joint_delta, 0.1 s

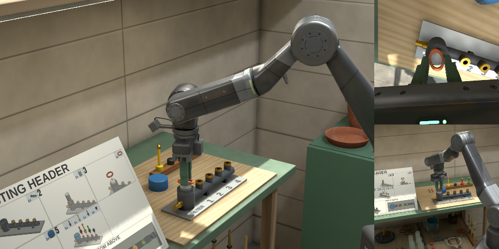R joints 21 49 63 0 67 0, 608 -280 104, 0 0 -100, -35 -94 0, 27. Torso joints 474. Camera 792 1131 796, -12 -93 -35, -99 14 -1

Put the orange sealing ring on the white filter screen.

R501501502501496499499
